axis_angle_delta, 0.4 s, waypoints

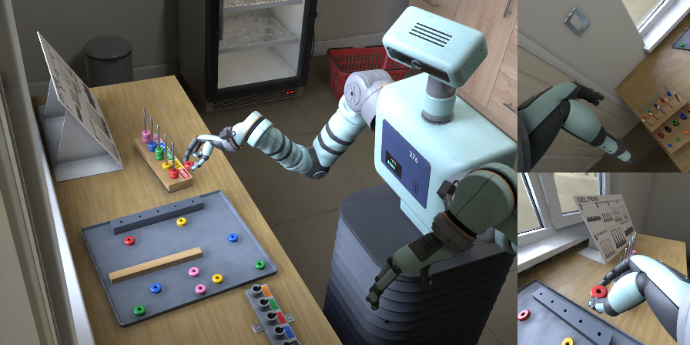R 501 -356 150, 69 17 -71, 24 -97 -1, 11, tips 13 23 104, 13 56 105, 6 37 54. L 404 390 425, 0 0 -100, -100 0 0, 81, tips 13 10 103, 18 -89 104, 3 -90 105. Base. Camera 889 870 1137, -34 -71 -62, -92 39 6

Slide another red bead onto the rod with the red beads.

right position: 1.2 -8.7 2.2; rotation: -0.34 -0.09 0.94 1.2; gripper: 0.0; thumb: 0.1 1.0 -0.3; index: 0.2 -1.1 -0.3; middle: 0.0 0.0 -0.1
left position: 0.0 -0.1 0.1; rotation: 0.96 0.26 0.13 0.1
